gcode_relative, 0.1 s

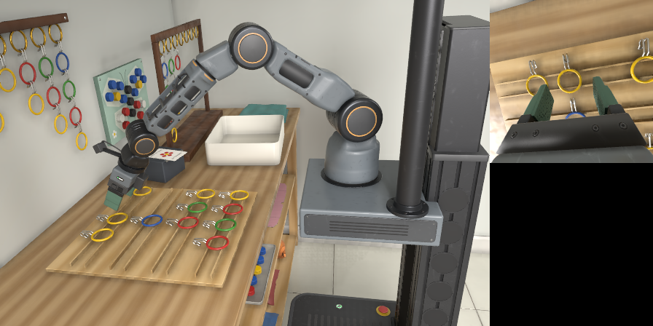R 652 171 85, 49 1 -87, 0 -100 -1, 67. Base. Camera 96 1028 580, 22 -89 -40, -98 -21 -7

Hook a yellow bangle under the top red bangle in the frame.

G91 G1 X1.8 Y1.9 Z-5.1
